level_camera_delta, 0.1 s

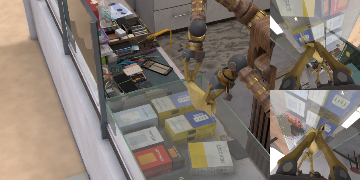R 176 1113 1525, -17 88 -44, 86 35 37, 2. L 236 1114 1387, -43 88 19, -86 -34 -38, 2. Camera 1365, -3 61 79, 100 5 0

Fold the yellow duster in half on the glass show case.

R510501518510500477498 L510500518510501478498
